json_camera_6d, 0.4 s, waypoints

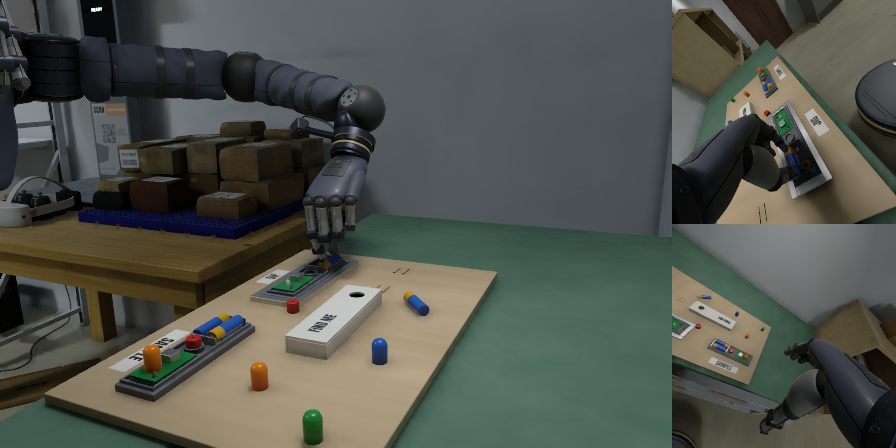R -318 -130 508, 3 97 24, 83 11 -55, 96, tips 15 -12 123, 21 106 124, 4 106 125, -13 107 122, -28 104 102. L -12 38 834, 4 97 24, 44 -24 86, 10, tips 15 -28 124, 15 -64 125, 7 -43 74, -10 -40 66, -22 -39 59. Camera 286, -3 -97 -24
{"right": {"position": [-0.318, -0.130, 0.508], "rotation": [0.557, -0.218, 0.801, 0.830, 0.110, -0.547], "gripper": 0.096, "thumb": [0.015, -0.012, 0.123], "index": [0.021, 0.106, 0.124], "middle": [0.004, 0.106, 0.125], "ring": [-0.013, 0.107, 0.122], "little": [-0.028, 0.104, 0.102]}, "left": {"position": [-0.012, 0.038, 0.834], "rotation": [-0.895, -0.069, 0.440, 0.443, -0.236, 0.865], "gripper": 0.010, "thumb": [0.015, -0.028, 0.124], "index": [0.015, -0.064, 0.125], "middle": [0.007, -0.043, 0.074], "ring": [-0.010, -0.040, 0.066], "little": [-0.022, -0.039, 0.059]}}

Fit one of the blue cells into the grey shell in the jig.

{"right": {"position": [-0.315, -0.129, 0.507], "rotation": [0.558, -0.217, 0.801, 0.830, 0.113, -0.547], "gripper": 0.096, "thumb": [0.015, -0.012, 0.123], "index": [0.021, 0.106, 0.124], "middle": [0.004, 0.106, 0.125], "ring": [-0.013, 0.107, 0.122], "little": [-0.028, 0.104, 0.102]}, "left": {"position": [-0.010, 0.032, 0.832], "rotation": [-0.898, -0.077, 0.434, 0.439, -0.233, 0.868], "gripper": 0.025, "thumb": [0.014, -0.019, 0.125], "index": [0.014, -0.077, 0.126], "middle": [0.007, -0.043, 0.073], "ring": [-0.010, -0.040, 0.066], "little": [-0.022, -0.039, 0.059]}}
